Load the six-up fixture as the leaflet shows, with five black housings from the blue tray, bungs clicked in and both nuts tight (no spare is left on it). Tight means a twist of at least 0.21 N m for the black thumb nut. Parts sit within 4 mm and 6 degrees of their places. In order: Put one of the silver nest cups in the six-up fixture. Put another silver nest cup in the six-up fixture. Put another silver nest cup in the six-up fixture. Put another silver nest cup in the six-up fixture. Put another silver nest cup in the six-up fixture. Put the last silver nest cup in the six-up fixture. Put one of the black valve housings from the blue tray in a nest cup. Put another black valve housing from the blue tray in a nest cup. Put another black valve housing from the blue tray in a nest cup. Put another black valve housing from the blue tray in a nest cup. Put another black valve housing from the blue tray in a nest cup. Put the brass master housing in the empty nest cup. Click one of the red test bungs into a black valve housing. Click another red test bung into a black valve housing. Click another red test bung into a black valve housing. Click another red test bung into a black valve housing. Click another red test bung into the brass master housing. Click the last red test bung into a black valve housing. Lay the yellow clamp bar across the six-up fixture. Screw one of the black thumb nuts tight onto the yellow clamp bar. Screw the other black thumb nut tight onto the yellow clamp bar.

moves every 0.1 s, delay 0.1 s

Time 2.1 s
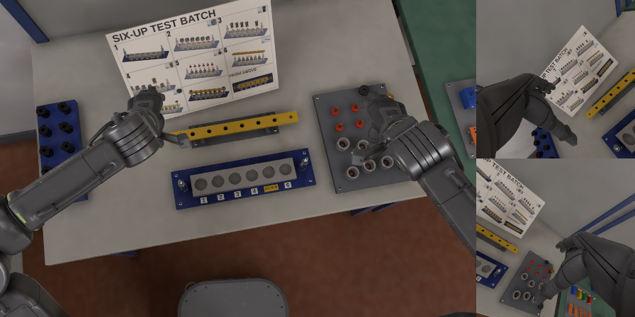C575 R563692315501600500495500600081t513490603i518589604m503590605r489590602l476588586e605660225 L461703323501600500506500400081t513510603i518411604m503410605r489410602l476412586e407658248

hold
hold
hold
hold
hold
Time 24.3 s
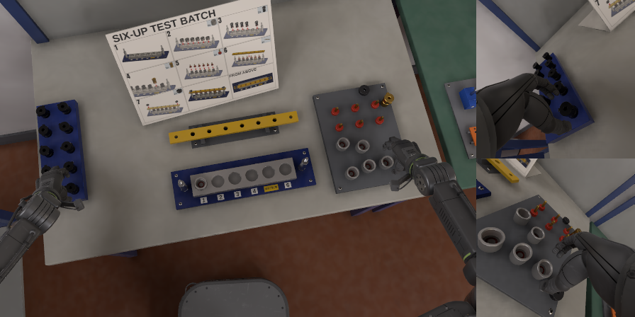C575 R605781323500600500482500598051t512507605i520571606m506570606r492534555l482533550e619707232 L386776304500600500528500404051t513493604i520429605m505428605r492467556l482467550e367706215

R498514499t500509500i500489500
R500511499t500509500i500494500m500494500
R500507499t500503500i500494500
R500504499i500498500m500499500
Rt501506498i500496499m499496498
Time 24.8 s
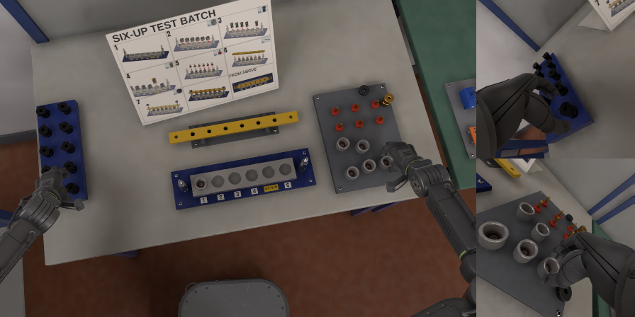C575 R604785323500600500483500599030t512516605i520559606m506559606r492534555l482533550e618708234 L386776304500600500528500404051t513493604i520429605m505428605r492467556l482467550e367706215

Rt501514496i499493498m499493497r500500498l500500498
Rt501516496i499493498m499492497l501500498
Rt501512498i500495499m500494499r500500498
R500498499i500495499r500500498l501501498
R500493499t500512498r500500498
R499486498m500494498r500500498l500500498
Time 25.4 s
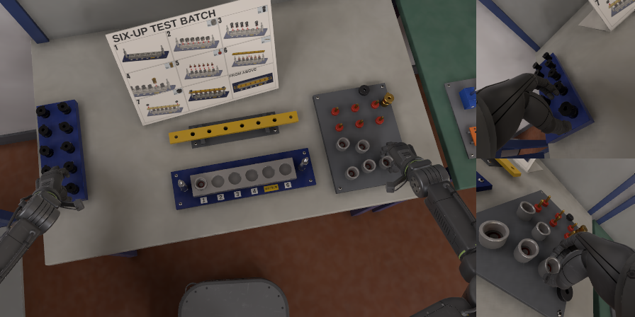C575 R604786323500600500483500599028t513518604i520558605m505558605r492534553l483533548e618709234 L386776304500600500528500404051t513493604i520429605m505428605r492467556l482467550e367706215

R496475497
R489468493r500500498l500500498
R474470485
R458476476t501513497r500500498l500501498
R446484469t501515496i499493498m500493497r500501498
